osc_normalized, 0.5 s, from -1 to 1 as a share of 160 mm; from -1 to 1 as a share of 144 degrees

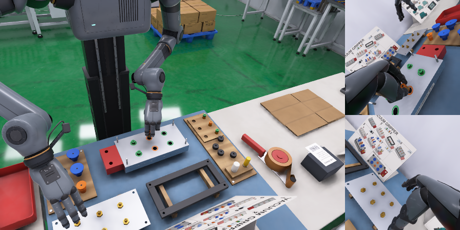R 557 -286 193, 0 1 -100, 97 25 0, 96, tips 17 -13 122, 29 106 123, 6 107 125, -18 107 121. L 333 49 100, 3 -2 -100, -92 38 -3, 6, tips 16 -35 123, 25 -59 125, 6 -57 124, -14 -43 57. Base. Camera 937 -230 821, -62 39 -68, 46 88 9

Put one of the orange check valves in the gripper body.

[0.000, 0.000, 0.000, 0.000, 0.000, 0.000, -1.00, 0.000, 0.000, 0.000, 0.000, 0.000, 0.000, 0.000, 0.000, 0.000, 0.000, 0.000, 0.000, -0.003, 0.001, -0.082, -0.007, -0.008, 0.000, 1.00, 0.000, 0.000, 0.000, 0.000, 0.000, 0.000, 0.000, 0.000, 0.000, 0.000, 0.000, 0.000, 0.000, 0.000, 0.000]
